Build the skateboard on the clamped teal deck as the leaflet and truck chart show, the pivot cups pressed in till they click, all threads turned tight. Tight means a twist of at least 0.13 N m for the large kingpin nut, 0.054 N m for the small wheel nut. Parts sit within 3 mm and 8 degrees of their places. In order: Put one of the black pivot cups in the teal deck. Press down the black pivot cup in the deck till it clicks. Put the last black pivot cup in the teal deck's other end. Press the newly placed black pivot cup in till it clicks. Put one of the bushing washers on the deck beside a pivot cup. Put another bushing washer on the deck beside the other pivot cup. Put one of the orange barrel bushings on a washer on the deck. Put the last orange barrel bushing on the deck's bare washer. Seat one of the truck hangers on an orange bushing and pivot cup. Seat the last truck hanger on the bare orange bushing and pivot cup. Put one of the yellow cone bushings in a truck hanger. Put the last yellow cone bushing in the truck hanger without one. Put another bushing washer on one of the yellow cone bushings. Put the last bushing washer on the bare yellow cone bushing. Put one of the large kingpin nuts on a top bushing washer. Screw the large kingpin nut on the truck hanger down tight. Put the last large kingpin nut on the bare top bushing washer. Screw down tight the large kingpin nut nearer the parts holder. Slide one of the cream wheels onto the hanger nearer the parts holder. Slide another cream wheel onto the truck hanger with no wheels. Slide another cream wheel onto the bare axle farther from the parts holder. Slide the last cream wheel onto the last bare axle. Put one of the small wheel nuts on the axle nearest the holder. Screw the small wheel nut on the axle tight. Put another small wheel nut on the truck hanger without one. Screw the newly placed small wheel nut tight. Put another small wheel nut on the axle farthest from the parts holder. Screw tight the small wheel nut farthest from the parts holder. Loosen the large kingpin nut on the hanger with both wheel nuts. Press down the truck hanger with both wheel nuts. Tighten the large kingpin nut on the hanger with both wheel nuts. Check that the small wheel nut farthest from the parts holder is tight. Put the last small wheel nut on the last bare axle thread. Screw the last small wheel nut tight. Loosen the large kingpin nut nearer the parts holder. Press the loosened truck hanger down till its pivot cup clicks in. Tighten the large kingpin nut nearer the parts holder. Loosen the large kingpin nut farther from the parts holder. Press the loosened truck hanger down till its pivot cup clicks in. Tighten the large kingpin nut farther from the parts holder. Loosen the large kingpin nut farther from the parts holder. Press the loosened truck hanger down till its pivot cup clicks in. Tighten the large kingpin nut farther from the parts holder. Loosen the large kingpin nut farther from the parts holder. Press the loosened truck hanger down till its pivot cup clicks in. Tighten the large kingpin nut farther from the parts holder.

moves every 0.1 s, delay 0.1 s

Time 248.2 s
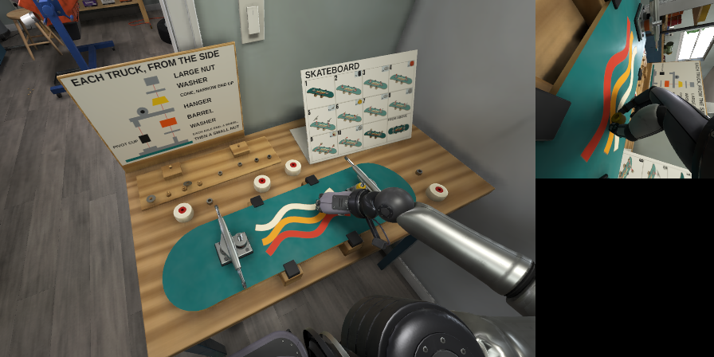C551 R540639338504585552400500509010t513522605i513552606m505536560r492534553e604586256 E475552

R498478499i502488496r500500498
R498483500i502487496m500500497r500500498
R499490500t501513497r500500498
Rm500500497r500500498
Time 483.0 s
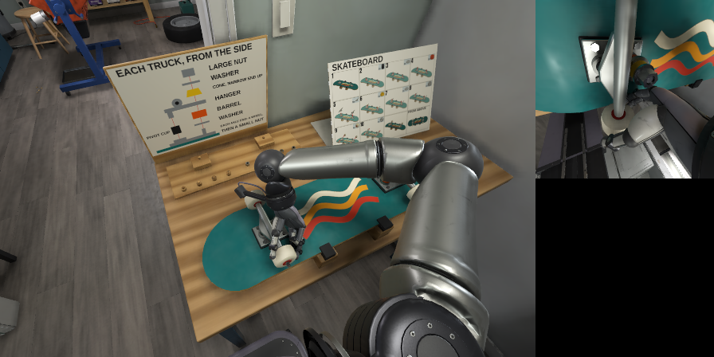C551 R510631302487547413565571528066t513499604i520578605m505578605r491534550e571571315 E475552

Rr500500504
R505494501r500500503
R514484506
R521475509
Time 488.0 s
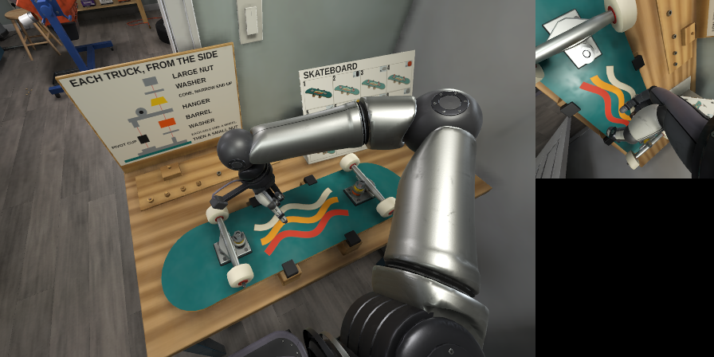C551 R508618320560566456480566572018t513517605i513558605m505537562r492534555e559552317 E475552

R484503514504462510500t500504500i499500500m500500501r500500501
R485504515504462511500t501513498i501490498m500500499r500500499
R485504516504462511500t499498501i499508502m500500501r500500501
R485504517503462512500t499498501
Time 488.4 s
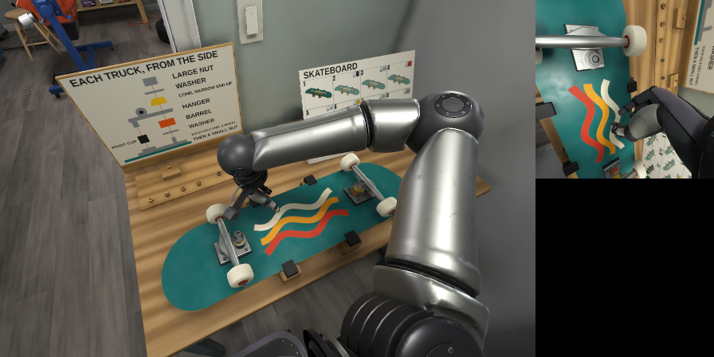C551 R503620326565575487444559558006t513525603i513550604m505537562r492534555e560553317 E475552

R484504517503462512500t499495501
R485505518502462512500e518514495
R484505519503462513500
R484506521502463513500
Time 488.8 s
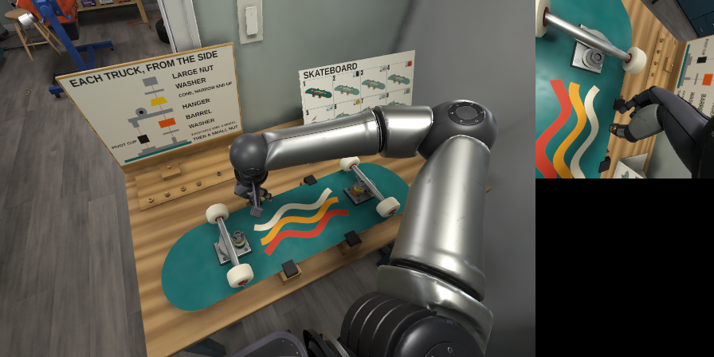C551 R497622333553583515417548528013t512521604i513557605m505537562r492534555e565555315 E475552

R484506523502463514500
R484507524502463515500
R483507526503463516500
R482508527503463517500
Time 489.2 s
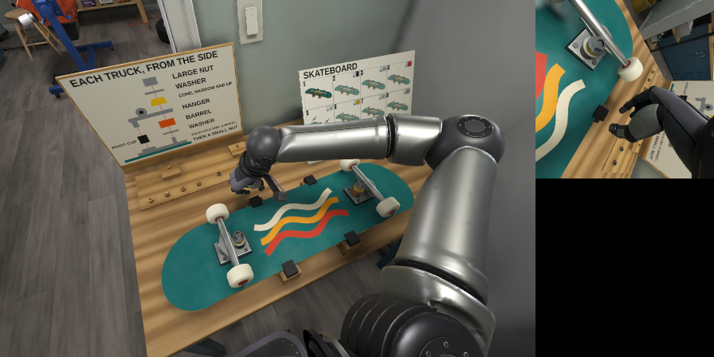C551 R491624341528590534406533490013t512521604i513557605m505537562r492534555e570560314 E475552

R481510529503464517500e500521503
R478513533503465519500
R476517536504466520500
R474521540506467522500
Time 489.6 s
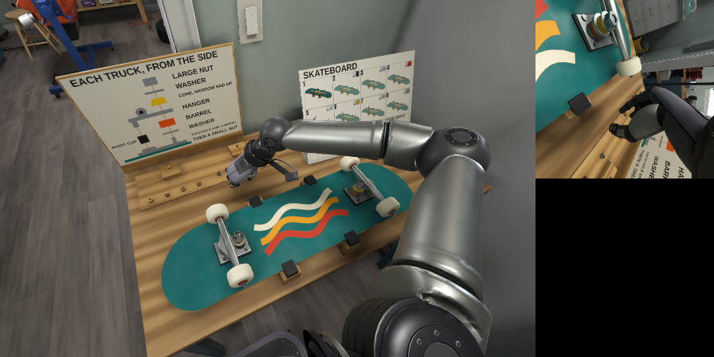C551 R483628351494591541413515453013t512521604i513557605m505537562r492534555e570566315 E475552

R472524543508468523500
R469527546510471524500
R466528548513476525500
R465530549516483524500e439550507
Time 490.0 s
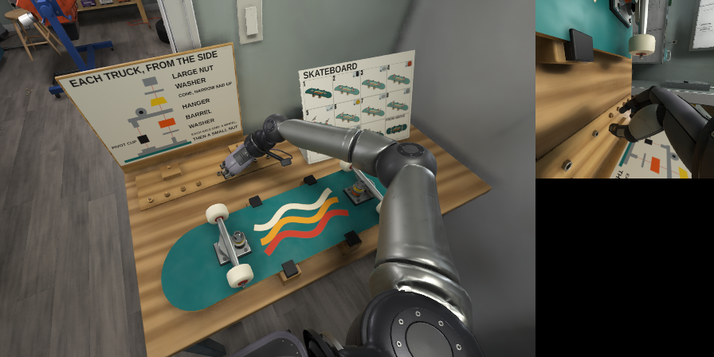C551 R473636366457582538433500426013t512521604i513557605m505537562r492534555e560578319 E475552

R467529545518490521500e436545502
R477521530514495514500e452531498
hold
hold
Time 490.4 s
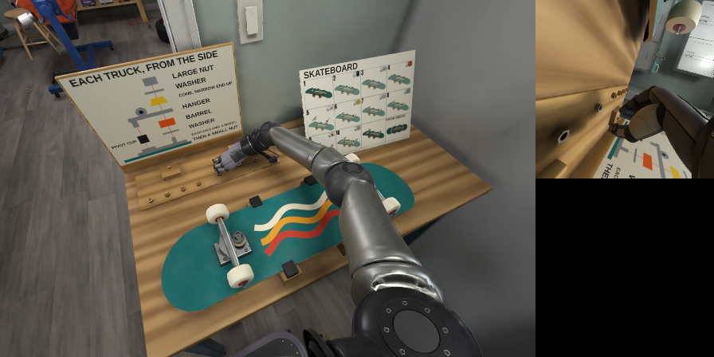C551 R463644379436563543443499418013t512521604i513557605m505537562r492534555e540593320 E475552

hold
hold
hold
R497511496
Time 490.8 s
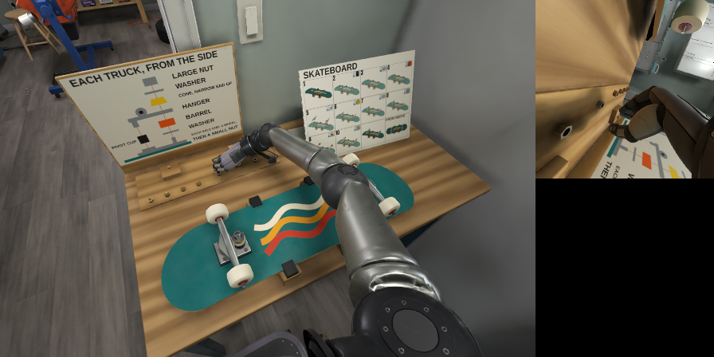C551 R462645380435562545443500418013t512521604i513557605m505537562r492534555e538594320 E475552

R495521493
R495528492
R496525494
R498517497
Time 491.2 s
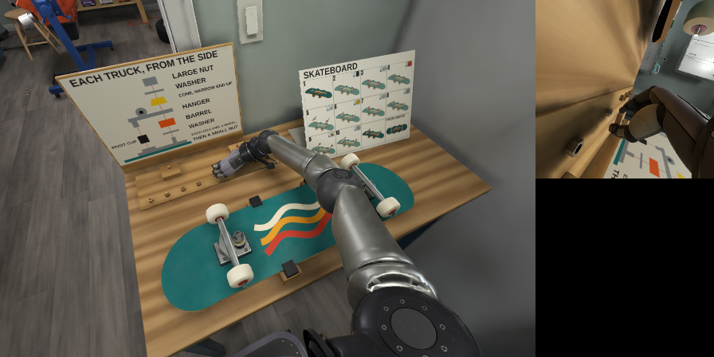C551 R461651378435562545443500418013t512521604i513557605m505537562r492534555e536597320 E475552

hold
hold
hold
hold
Rt500505500i500495500
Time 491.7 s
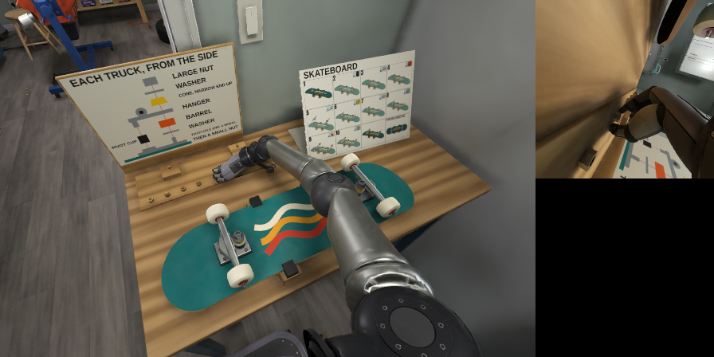C551 R461654378435561545443500418013t512521604i513557605m505537562r492534555e533599319 E475552

R500499498
Ri500494500
Rt501504500i501494500
Ri501494500
Rt500503500i501493499
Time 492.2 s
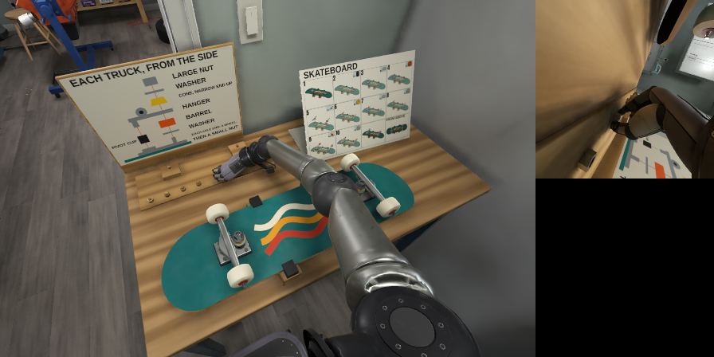C551 R461654378435562545443500418006t512526604i513552606m505537562r492534555e534599319 E475552

Rt500504500i501492499
Rt500503499i501494498
Rt501508498i502491497m500500498r500500498
Rt501507497i501493497m500500497
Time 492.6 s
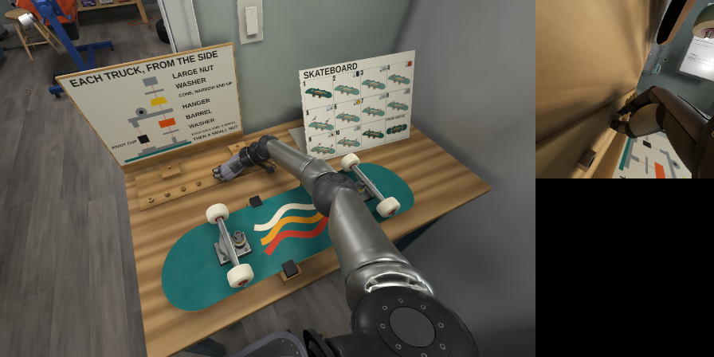C551 R461654378435562545443500418004t512527605i513549606m505537562r492534555e534599319 E475552

R499496499t501505498i501495498r500500497
R500490499t501506498i501494498m500500497
R500478499t501505499i501495499m500500497r500500498
R499467499500499500500r500500498
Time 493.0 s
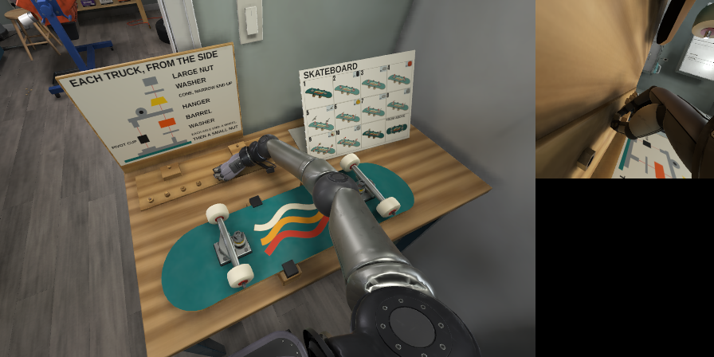C551 R461653378435562545443500418003t513527604i513549605m505537560r492534553e535598319 E475552

R500466499m500500498
R499477499r500501498
hold
hold
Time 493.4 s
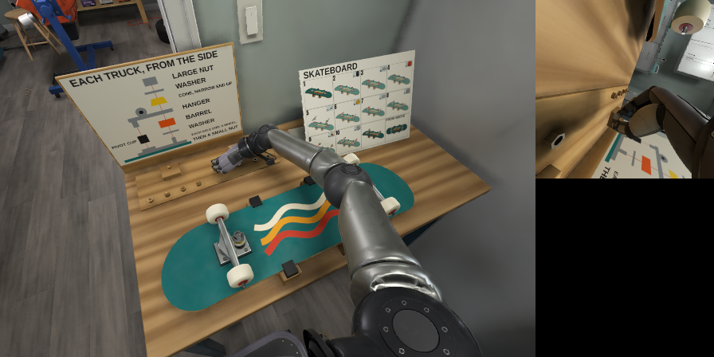C551 R461644378435562544444500417003t513527604i514549606m505537557r492534551e540594321 E475552

hold
B500501500
B501510500
B502523501
